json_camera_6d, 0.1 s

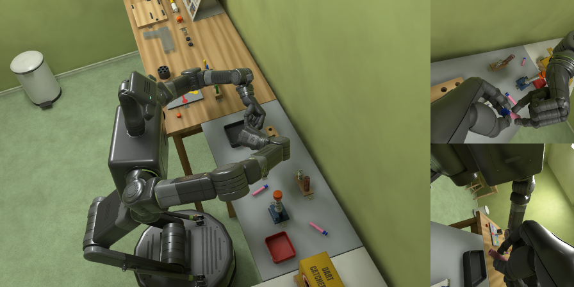R 120 -8 1692, 0 -1 100, -93 -37 0, 2, tips 15 34 124, 16 59 127, 7 44 68, -10 41 61, -22 41 54. L 136 -52 1711, -35 92 -19, -92 -38 -12, 5, tips 15 -35 124, 24 -56 126, 7 -54 125, -10 -40 58, -21 -39 53. Base. Camera 1466, -14 -63 -76
{"right": {"position": [0.120, -0.008, 1.692], "rotation": [-0.367, 0.930, 0.005, -0.930, -0.367, -0.005], "gripper": 0.002, "thumb": [0.015, 0.034, 0.124], "index": [0.016, 0.059, 0.127], "middle": [0.007, 0.044, 0.068], "ring": [-0.010, 0.041, 0.061], "little": [-0.022, 0.041, 0.054]}, "left": {"position": [0.136, -0.052, 1.711], "rotation": [0.179, -0.136, -0.975, -0.918, -0.379, -0.115], "gripper": 0.005, "thumb": [0.015, -0.035, 0.124], "index": [0.024, -0.056, 0.126], "middle": [0.007, -0.054, 0.125], "ring": [-0.010, -0.040, 0.058], "little": [-0.021, -0.039, 0.053]}, "base": [0.000, 0.000, 0.000]}

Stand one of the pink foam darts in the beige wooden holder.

{"right": {"position": [0.120, -0.008, 1.692], "rotation": [-0.368, 0.930, 0.005, -0.930, -0.368, -0.005], "gripper": 0.005, "thumb": [0.015, 0.033, 0.124], "index": [0.016, 0.061, 0.126], "middle": [0.007, 0.044, 0.067], "ring": [-0.010, 0.041, 0.061], "little": [-0.021, 0.041, 0.054]}, "left": {"position": [0.136, -0.052, 1.711], "rotation": [0.178, -0.136, -0.975, -0.918, -0.380, -0.115], "gripper": 0.000, "thumb": [0.016, -0.046, 0.120], "index": [0.023, -0.049, 0.123], "middle": [0.006, -0.048, 0.123], "ring": [-0.011, -0.042, 0.057], "little": [-0.021, -0.040, 0.052]}, "base": [0.000, 0.000, 0.000]}
